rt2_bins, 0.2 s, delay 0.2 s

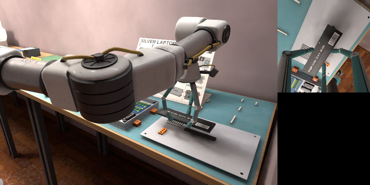R 468 -602 66, 0 1 -100, -100 5 0, 67, tips 0 -46 198, 31 19 199, -31 19 198. Base. Camera -113 -816 418, 76 52 -39, 56 -83 -1

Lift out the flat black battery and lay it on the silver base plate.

0 129 125 119 128 128 128 181 128 128 128 128 128 128 128 128 128 128 128 128
